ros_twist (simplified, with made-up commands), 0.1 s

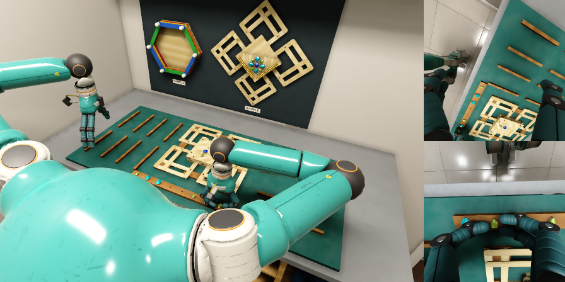R 362 -129 827, -1 -1 -100, 5 100 -1, 15, tips 0 -17 129, 12 16 131, -12 15 131. L 392 337 982, 1 0 -100, 94 33 1, 126, tips 0 88 138, 12 -86 139, -12 -87 139. Base. Camera -162 -289 1507, 75 28 -60, 36 -93 2

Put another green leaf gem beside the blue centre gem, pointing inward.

right_twist: {linear: {x: 0.000, y: 0.000, z: 0.000}, angular: {x: 0.00, y: 0.00, z: 0.00}}
right_gripper: {position: 0.015}
right_thumb: {thumb_x: 0.000, thumb_y: 0.000, thumb_z: 0.000}
right_index: {index_x: 0.000, index_y: 0.000, index_z: 0.000}
right_middle: {middle_x: 0.000, middle_y: 0.000, middle_z: 0.000}
left_twist: {linear: {x: 0.000, y: 0.000, z: 0.000}, angular: {x: 0.00, y: 0.00, z: 0.00}}
left_gripper: {position: 0.126}
left_thumb: {thumb_x: 0.000, thumb_y: 0.000, thumb_z: 0.000}
left_index: {index_x: 0.000, index_y: 0.000, index_z: 0.000}
left_middle: {middle_x: 0.000, middle_y: 0.000, middle_z: 0.000}
cmd_vel: {linear: {x: 0.000, y: 0.000}, angular: {z: 0.00}}
